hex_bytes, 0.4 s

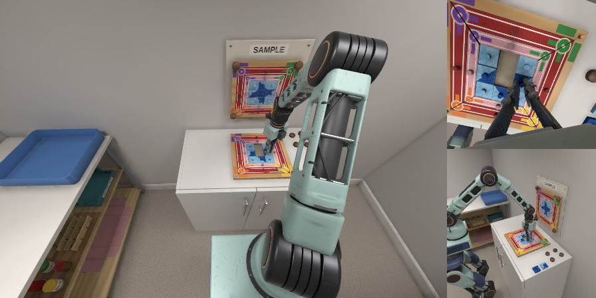R 240 669 542, 0 100 -2, 85 1 53, 12. Base. Camera 1509, 0 77 64, 100 0 0

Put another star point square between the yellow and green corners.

7FB8037D6800800800CEC800800800
